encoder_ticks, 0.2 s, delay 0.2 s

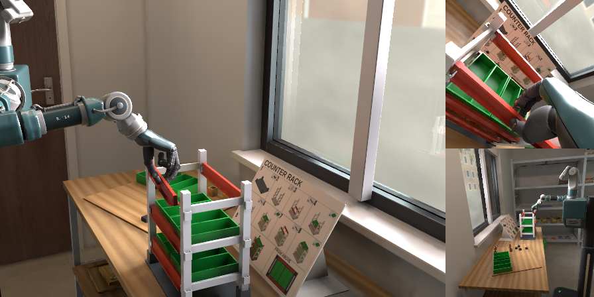R joints 53 91 -46 108 77 -60 6, 498 -440 319, 5 -19 -98, 98 18 2, 5, tips 16 37 124, 24 58 125, 7 57 125, -10 43 56, -22 42 51. Torso joints 731. Base. Camera 394 -1628 776, 21 93 -30, 98 -21 2
2648,3081,1528,3272,2925,1367,2119,5,16,37,124,24,58,125,7,57,125,-10,43,56,-22,42,51,731,0,0,2048

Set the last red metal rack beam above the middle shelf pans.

2652,3060,1534,3243,2956,1365,2047,0,16,51,119,23,51,123,6,48,120,-10,43,56,-21,42,51,731,0,0,2048
